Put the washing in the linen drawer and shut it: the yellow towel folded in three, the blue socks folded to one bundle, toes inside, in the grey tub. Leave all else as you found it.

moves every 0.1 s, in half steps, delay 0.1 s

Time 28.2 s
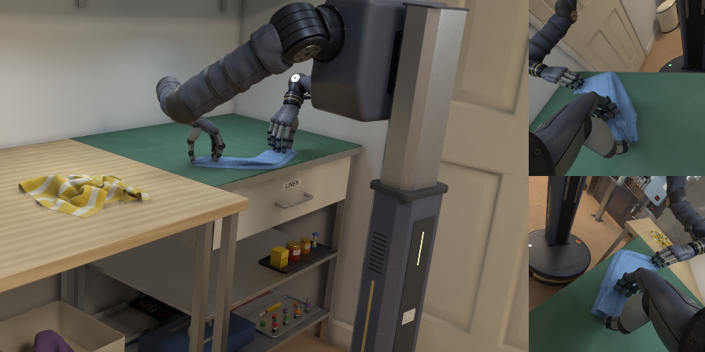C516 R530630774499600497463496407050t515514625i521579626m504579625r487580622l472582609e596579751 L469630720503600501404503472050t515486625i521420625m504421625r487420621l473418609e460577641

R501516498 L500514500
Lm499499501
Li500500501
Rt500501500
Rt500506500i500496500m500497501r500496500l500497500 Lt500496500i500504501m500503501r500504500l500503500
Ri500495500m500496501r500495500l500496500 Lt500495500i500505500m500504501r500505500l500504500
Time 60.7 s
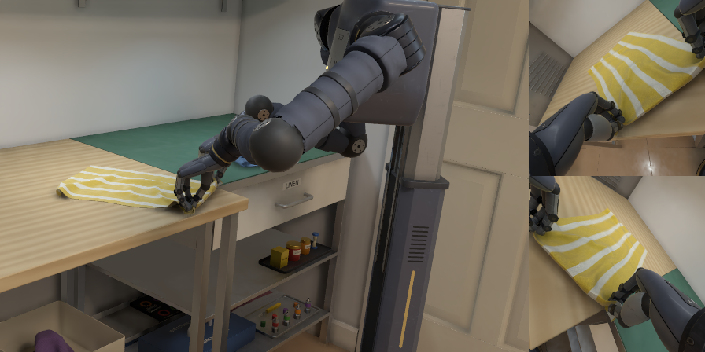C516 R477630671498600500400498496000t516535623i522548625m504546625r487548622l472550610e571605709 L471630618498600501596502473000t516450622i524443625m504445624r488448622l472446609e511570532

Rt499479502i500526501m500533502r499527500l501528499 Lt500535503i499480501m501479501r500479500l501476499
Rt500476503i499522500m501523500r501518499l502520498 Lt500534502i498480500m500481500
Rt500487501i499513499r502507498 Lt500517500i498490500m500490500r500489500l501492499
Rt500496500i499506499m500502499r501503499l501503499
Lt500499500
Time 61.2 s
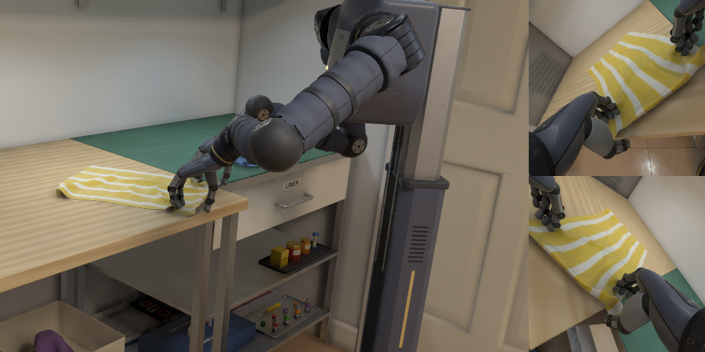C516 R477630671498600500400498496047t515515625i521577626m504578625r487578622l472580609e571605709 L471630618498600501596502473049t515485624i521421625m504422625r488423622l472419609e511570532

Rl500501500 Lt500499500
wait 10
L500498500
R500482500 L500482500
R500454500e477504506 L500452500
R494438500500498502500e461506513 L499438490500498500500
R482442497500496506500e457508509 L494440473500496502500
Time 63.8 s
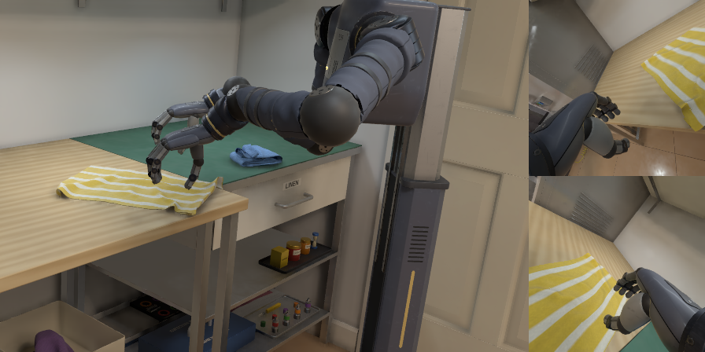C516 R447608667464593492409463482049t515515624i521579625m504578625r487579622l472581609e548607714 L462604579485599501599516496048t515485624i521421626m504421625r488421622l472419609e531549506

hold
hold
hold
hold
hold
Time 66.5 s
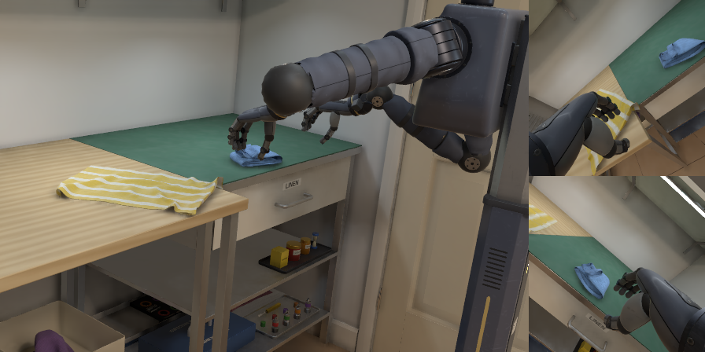C516 R550607732464591519420459543049t515515624i521579625m504578625r487579622l472581609e656606703 L503603651487599511574517435048t515485624i521421626m504421625r488421622l472419609e514548549

L497502500 B482501471
R497500500 B489501482
R494500499500498500500 L499500498500498500500 B496501491
R494502500 L496502498
hold
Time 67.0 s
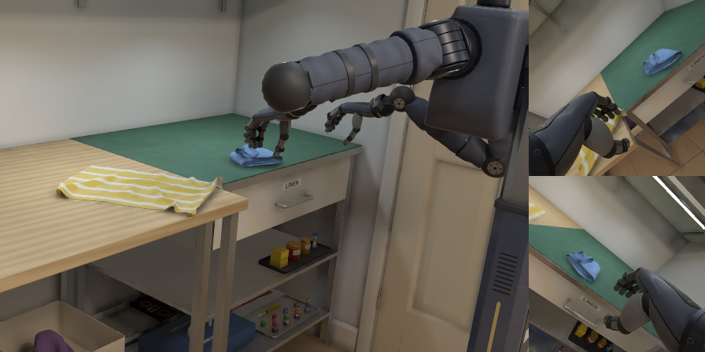C516 R564606734465591522423459549049t515515624i521579625m504578625r487579622l472581609e671606695 L511603657488598512569517430048t515485624i521421626m504421625r488421622l472419609e514548555

hold
hold
R515538511505502509500t500504500i500497500m500497500r500497500l500497500 B500500500
R527580522510502518500t500507499m500498499
R530598527512502521500t500503500m500498500
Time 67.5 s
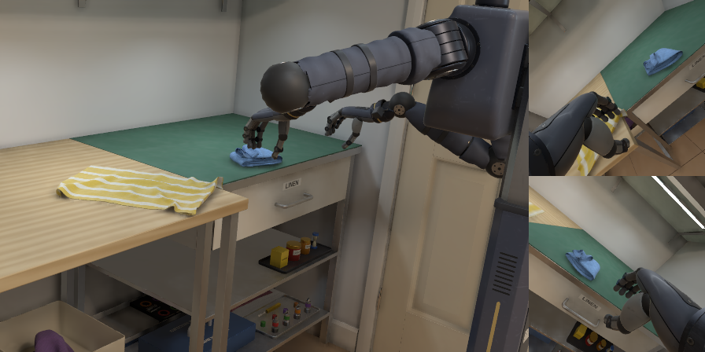C516 R565612736462589524425455548045t515517625i521577625m504577625r487577622l472579609e673606694 L511603657488599512569517430048t515485624i521421626m504421625r488421622l472419609e514548555

R525596526512502521500t500508499i500496500m500498500
R511596525508502519500t500499500i500499500m500499500
R495594525506502519500t500498500
R478592527504500520500
R467588526503498519500
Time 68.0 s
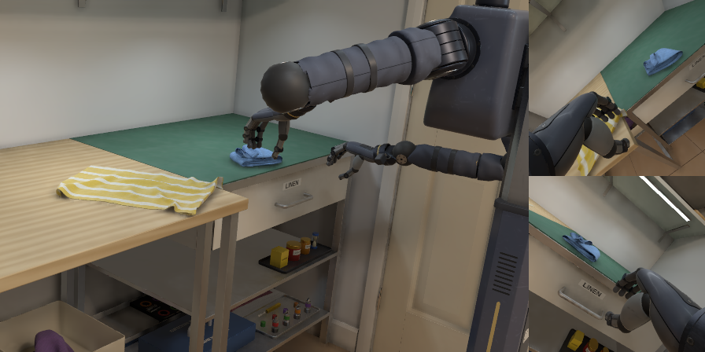C516 R568638743447578532436438545040t515520624i521575625m504575625r487576622l472578609e681606682 L511603657488599512569517430048t515485624i521421626m504421625r488421622l472419609e514548555

R462586527501498517500
R462582527500498516500
R465564524499500511500
R470548523500500506500
R471538522
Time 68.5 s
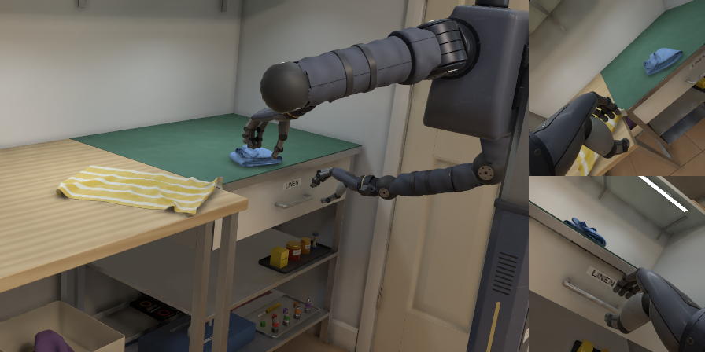C516 R557658750436570532444429544041t515519624i521575625m504575625r487576622l472578609e663609685 L511603657488599512569517430048t515485624i521421626m504421625r488421622l472419609e514548555

R473536520
R473534520
R474532519
R483520511
R495506504
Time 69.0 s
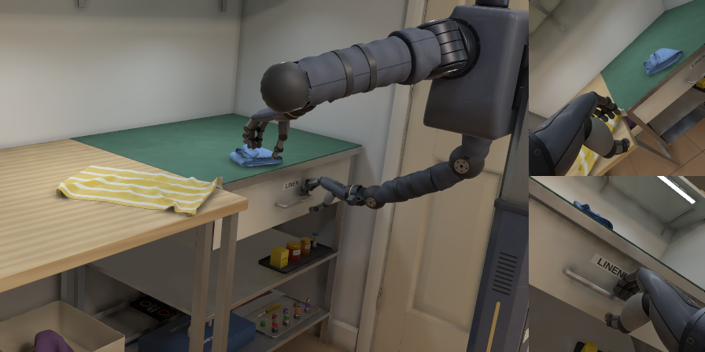C516 R550668756436570531444429543041t515519624i521575625m504575625r487576622l472578609e649608692 L511603657488599512569517430048t515485624i521421626m504421625r488421622l472419609e514548555

hold
hold
hold
hold
Rt500504500i500496500m500496500r500495500l500495500
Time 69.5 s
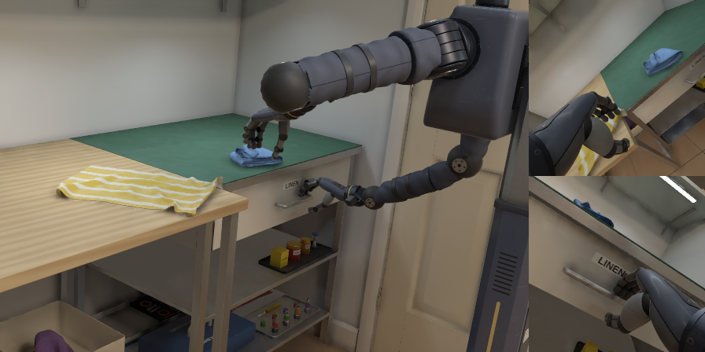C516 R550668756436570531444429543041t515519624i521575625m504575625r487576622l472578609e648608693 L511603657488599512569517430048t515485624i521421626m504421625r488421622l472419609e514548555

hold
Rt500504500i500496500m500496500r500495500l500495500
Rt500504500i500496500m500496500r500495500l500495500
Ri501496500m500496500r500495500l500495500
Rt500503500i501496500m500496500r500495500l500495500
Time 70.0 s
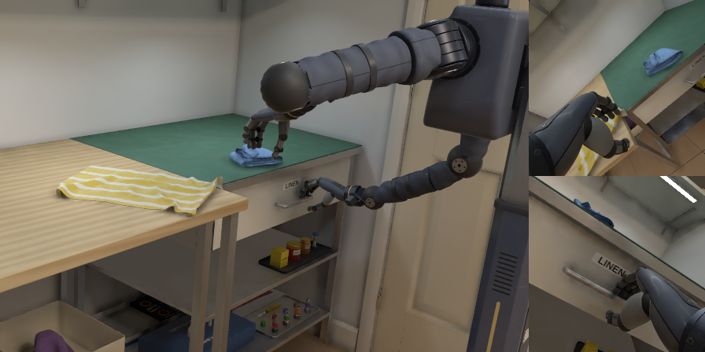C516 R550668756436570531444429543030t515524624i521569625m504569625r487569622l472571609e648608693 L511603657488599512569517430048t515485624i521421626m504421625r488421622l472419609e514548555

Rt500504500i500496500m500496500r500495500l500495500
Ri500496500m500496500r500495500l500495500
Rt500504500i500496500m500496500r500499500l500495500
Rt500504500i500495500m500496500r500501500l501495500
Rt500504500i500501500m500495500l501494500
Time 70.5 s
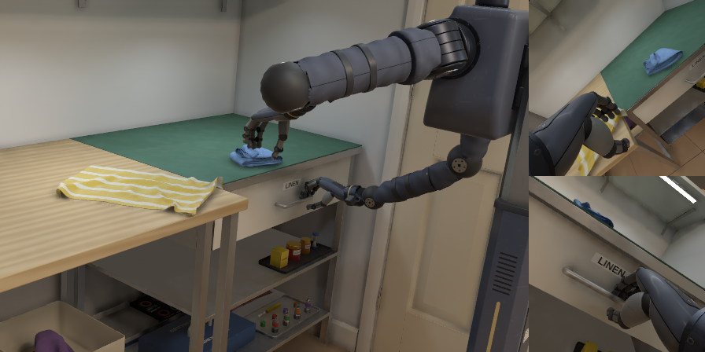C516 R550667756436570532444429543020t515529624i521564625m504564625r487564622l472564609e648608693 L511603657488599512569517430048t515485624i521421626m504421625r488421622l472419609e514548555

Rt499504500m500501500l501494500
Rt499504500
Rt500504500l501499499
Rt500504500
Rt500504500
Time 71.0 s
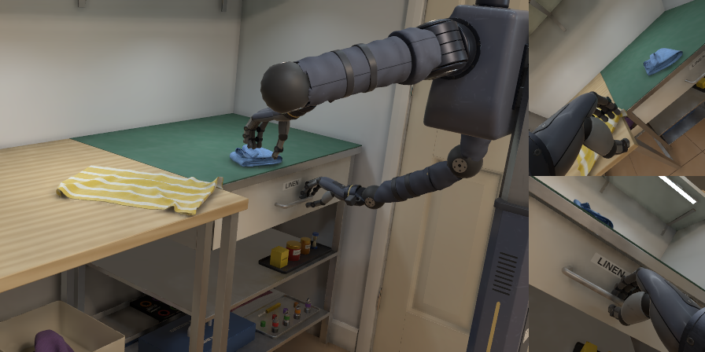C516 R550667756436570532444429543015t515535624i521565625m504564625r487565622l472561610e648608693 L511603657488598512569517430048t515485624i521421626m504421625r488421622l472419609e514548555

Rt500504500
Rt500504500l501499500
Rt500504500
Rt500504500
R500502500500500500500t500502499i500498500m500499500r500498499
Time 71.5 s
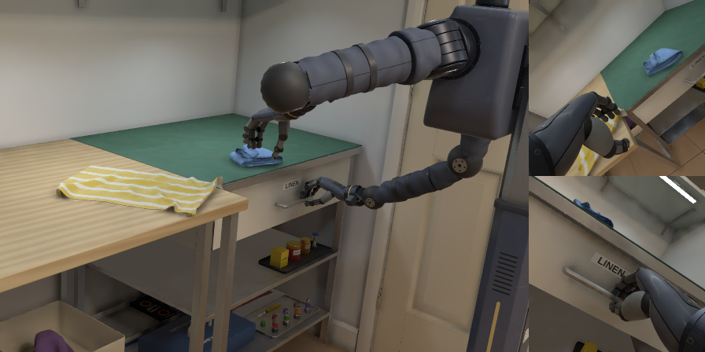C516 R550667756436570532444429543009t515541624i521566625m504564625r487565622l472562610e648608693 L511603657488599512569517430048t515485624i521421626m504421625r488421622l472419609e514548555

Rt501506497i500495499m500497499
Rt501509497i499493499m500495499
Rt501509497
R515502487t501510497i499494499m500496499
R542502467t501511496i500493498m500496499l501498499
R567502449t501511496i500491497m500494498
R579502438t501512495i500489496m501493497r501497499
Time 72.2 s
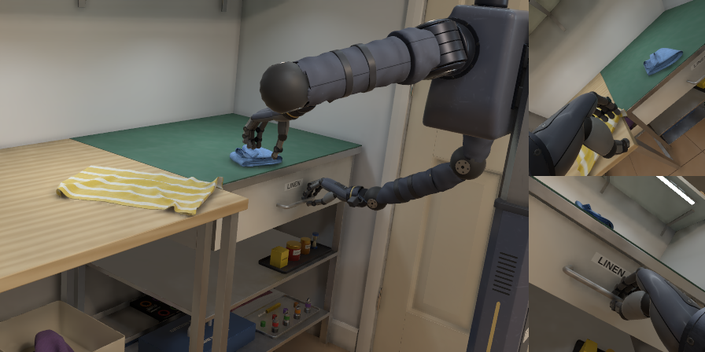C516 R553668754436570532444429543006t515544624i521565626m504564626r487566622l472563610e652609690 L510603657488599512569517430048t515485624i521421626m504421625r488421622l472419609e514548555

R577502440t501513495l501498500
R574502442t501514494m501493497
R573502444t502515494i500489497
R573502441t502516493m500493497
R575502439t502517492i499488496r500497499
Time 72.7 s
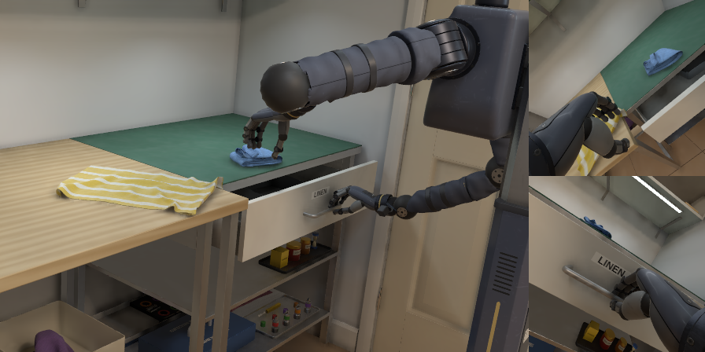C516 R573668739436570532444429543004t515544624i521564625m504563626r488565621l472562609e672608675 L511603657488599512569517430048t515485624i521421626m504421625r488421622l472419609e514548555

R575502439
R575502439t502519492i499487496m500492497l501497499
R575502439
R573502441t503521490i500486495m500491496
R573502441
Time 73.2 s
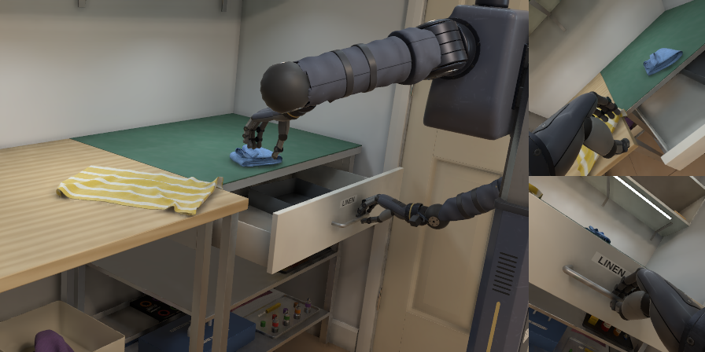C516 R593668723436570533444429543004t515544623i521563626m504563626r487565621l472562609e687602662 L511603657488599512569517430048t515485624i521421626m504421625r488421622l472419609e514548555

R575502439t503523489i499484495m501491496r500497499e539466454
R575500439e538464455
R573500441t503524488i499483494m501490496
R573502441t504526487
R556500452
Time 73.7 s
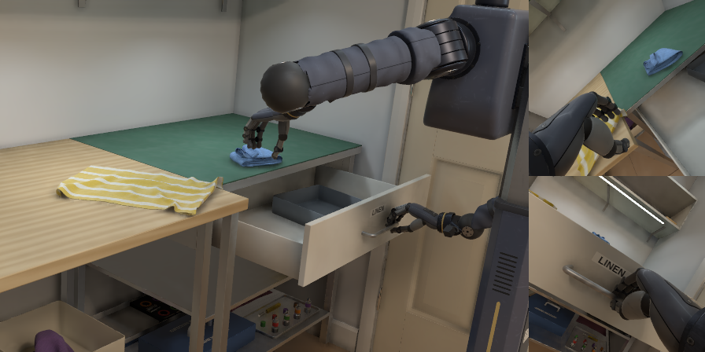C516 R613668708436570533444429543003t515544623i520563626m504562625r487565621l471562609e698593651 L511603657488599512569517430048t515485624i521421626m504421625r488421622l472419609e514548555

R528500474t504527485i500482493m500489495r501496499
Rt504528485i500482493
Rt504529484i499481493
Rt504530483
Rt502516493i499490497m500495498r500498500l501499500
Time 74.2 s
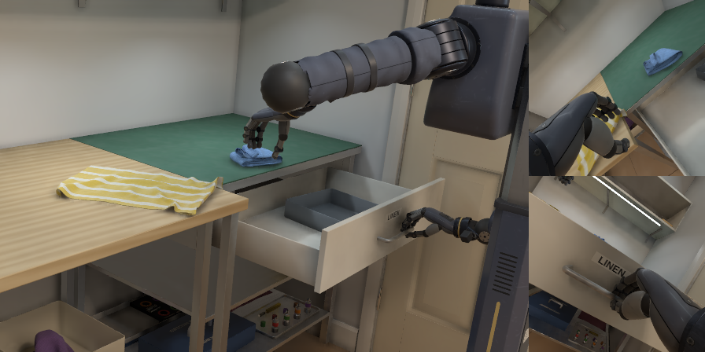C516 R620668703436570533444429543002t515544623i521562625m504561625r488564621l471562609e701589648 L511603657488599512569517430048t515485624i521421626m504421625r488421622l472419609e514548555

Rt501500500i501500500m501500500r499500500l501500500
R497500497t500498500i501502500m500502500r500502500l500502500
Rt500498500i501503500m500503500r500503500l500503500
Rt500497500i500503500m500503500r501504500l500504500
Rt500488500i500507500m500507500r500508500l502506500
Rt500479501i500514500m500514500r500515500l503513501
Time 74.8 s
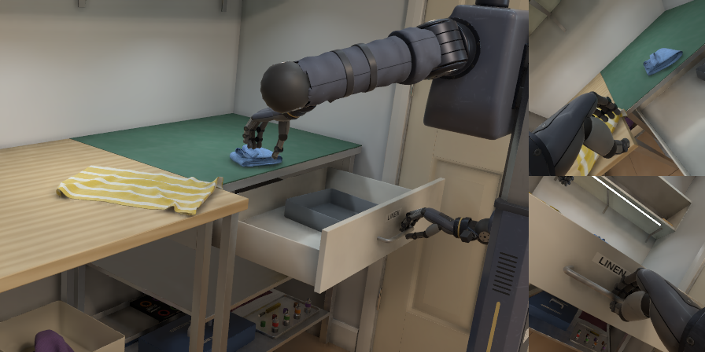C516 R620668702436570532444429543009t515541624i522566626m504565625r488567621l470565609e701589648 L511603657488599512569517430048t515485624i521421626m504421625r488421622l472419609e514548555

Rt500481501i500511500m500511500r500511500l501516500
Ri500504500m500504500r500504500l500508500
R500500500t500495500i500498500r500497500l500501499
hold
hold
